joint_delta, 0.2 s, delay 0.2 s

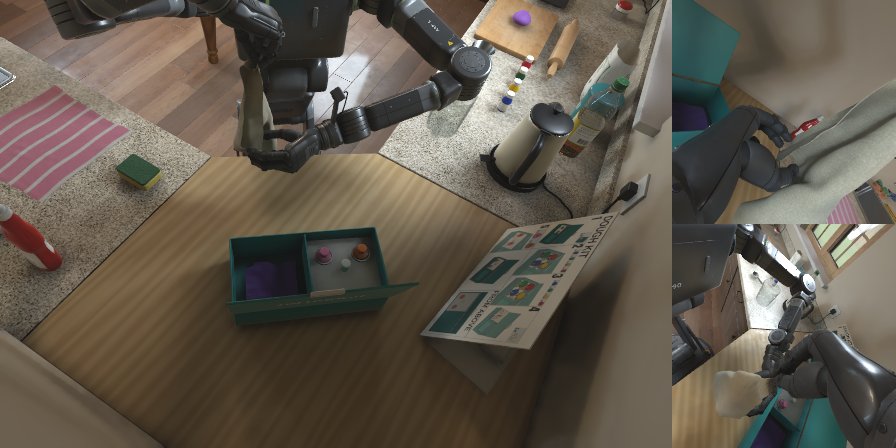R joints 114 41 -73 87 135 -94 -36, 373 -127 453, 0 0 -100, -17 99 0, 0, tips 16 43 125, 27 48 125, 8 52 127, -10 43 56, -22 42 51. L joints 84 30 -101 108 124 5 41, 394 -138 247, -40 -90 -18, -92 40 0, 32, tips 15 -23 124, 24 -70 125, 6 -70 125, -10 -40 66, -22 -39 59. Torso joints 393. Base. Camera 1045 -199 988, -49 22 -85, 22 97 12

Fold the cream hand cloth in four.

Rt503529486i492487494m496484491r500500500l500500500 L500500500500500500500486t500495500i500509500m500509500r500500500l501500500 B500500500
